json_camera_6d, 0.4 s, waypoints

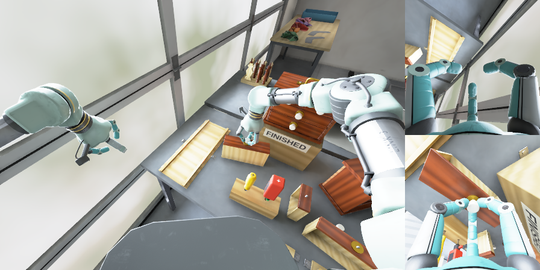R 213 22 773, 0 68 74, 100 7 -6, 18, tips 0 -16 146, 15 10 146, -15 9 146. L -301 36 569, 12 43 89, -85 51 -13, 43, tips 0 30 132, 26 -14 132, -25 -15 132. Base. Head -4 47. Camera 1508, 0 -68 -73
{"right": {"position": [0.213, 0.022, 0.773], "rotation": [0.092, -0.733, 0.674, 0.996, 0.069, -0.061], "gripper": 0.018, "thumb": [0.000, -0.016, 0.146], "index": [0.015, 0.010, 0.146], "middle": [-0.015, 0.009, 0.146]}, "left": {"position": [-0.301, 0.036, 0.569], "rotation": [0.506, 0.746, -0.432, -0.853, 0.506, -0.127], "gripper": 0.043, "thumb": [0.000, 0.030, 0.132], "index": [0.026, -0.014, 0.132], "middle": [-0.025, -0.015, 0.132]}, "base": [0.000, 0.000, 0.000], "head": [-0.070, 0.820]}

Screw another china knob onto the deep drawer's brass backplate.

{"right": {"position": [0.214, 0.022, 0.773], "rotation": [0.095, -0.733, 0.674, 0.995, 0.070, -0.063], "gripper": 0.023, "thumb": [0.000, -0.019, 0.146], "index": [0.018, 0.011, 0.147], "middle": [-0.018, 0.010, 0.147]}, "left": {"position": [-0.300, 0.036, 0.568], "rotation": [0.506, 0.747, -0.431, -0.854, 0.505, -0.128], "gripper": 0.043, "thumb": [0.000, 0.030, 0.132], "index": [0.026, -0.014, 0.132], "middle": [-0.025, -0.015, 0.132]}, "base": [0.000, 0.000, 0.000], "head": [-0.071, 0.820]}
